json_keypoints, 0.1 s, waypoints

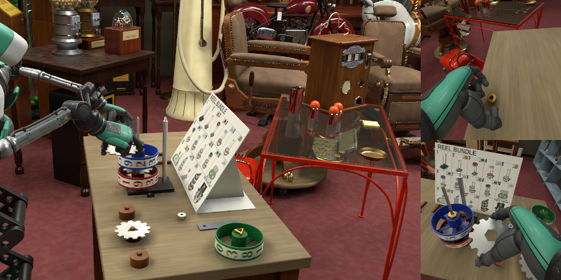R 456 -251 190, 10 49 -87, 99 -13 4, 83, tips 15 -3 125, 23 99 126, 6 92 127, -10 43 56, -22 42 51. L 535 355 30, 21 -42 -88, -90 -44 -1, 29, tips 16 -16 107, 16 -78 109, 6 -43 74, -10 -40 66, -21 -39 59. Base. Camera 308 -1595 736, 28 89 -35, 96 -28 5
{"right": {"points": [445.1, -309.4, 294.4, 405.4, -244.0, 188.5, 507.6, -257.2, 192.3], "thumb": [15.3, -2.8, 125.5], "index": [23.4, 99.0, 126.1], "middle": [6.3, 91.7, 126.7], "ring": [-9.7, 42.5, 56.0], "little": [-21.8, 41.5, 50.8]}, "left": {"points": [508.9, 405.1, 135.7, 512.4, 344.3, 29.4, 556.6, 365.9, 29.8], "thumb": [16.0, -16.4, 107.1], "index": [15.7, -77.9, 109.1], "middle": [6.1, -43.4, 74.5], "ring": [-9.9, -40.3, 65.9], "little": [-21.2, -39.0, 59.2]}, "base": [0.0, 0.0, 0.000]}

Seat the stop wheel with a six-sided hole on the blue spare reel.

{"right": {"points": [443.0, -291.4, 322.5, 415.9, -223.9, 217.3, 502.2, -242.9, 220.1], "thumb": [16.5, 16.2, 127.6], "index": [22.0, 80.7, 128.5], "middle": [6.5, 88.2, 126.8], "ring": [-9.8, 42.7, 55.8], "little": [-21.5, 41.5, 50.9]}, "left": {"points": [509.1, 405.3, 135.4, 513.3, 344.8, 29.1, 555.9, 365.7, 29.5], "thumb": [15.9, -17.3, 106.0], "index": [15.5, -76.9, 107.3], "middle": [6.0, -43.4, 74.6], "ring": [-9.9, -39.3, 66.0], "little": [-21.0, -39.0, 59.3]}}
